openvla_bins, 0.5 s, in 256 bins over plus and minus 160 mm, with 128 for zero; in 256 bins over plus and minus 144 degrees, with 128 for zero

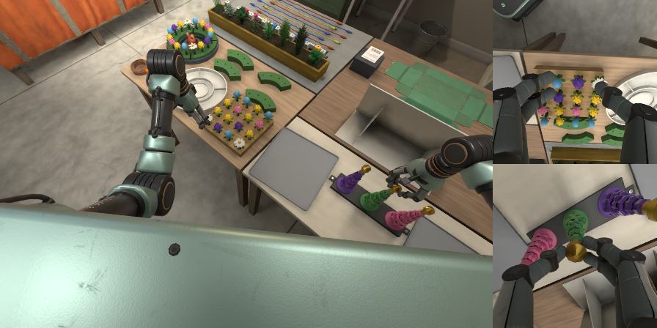R 480 77 657, -1 44 90, -38 -83 41, 18, tips 0 -18 145, 12 16 146, -12 18 146. L -177 -160 729, 8 36 93, -74 -60 30, 50, tips 0 34 146, 12 -33 147, -12 -33 147. Base. Camera 815, 0 -44 -90

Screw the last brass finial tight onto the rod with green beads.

127 128 128 128 151 176 6 128 131 126 128 125 126 128 126 126 128 128 128 128 128 128 101 128 128 128 128 128 128 128 128 128 128 128 128
